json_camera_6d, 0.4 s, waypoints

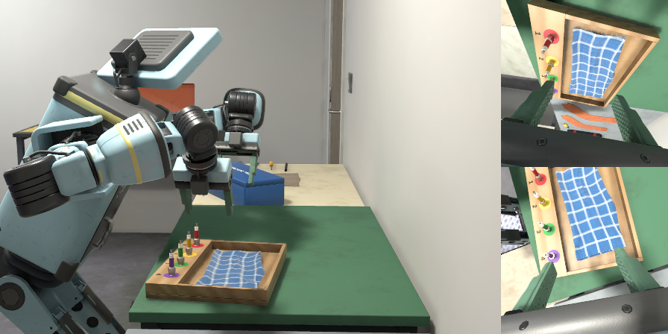R -87 86 1458, 9 76 64, 99 3 -17, 77. L -42 32 1762, -10 94 -32, 98 4 -17, 77. Base. Camera 557, 0 -98 -18
{"right": {"position": [-0.087, 0.086, 1.458], "rotation": [0.148, -0.647, 0.748, 0.985, 0.031, -0.168], "gripper": 0.077}, "left": {"position": [-0.042, 0.032, 1.762], "rotation": [0.149, 0.333, 0.931, 0.984, 0.042, -0.173], "gripper": 0.077}, "base": [0.000, 0.000, 0.000]}

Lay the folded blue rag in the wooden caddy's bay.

{"done": true}
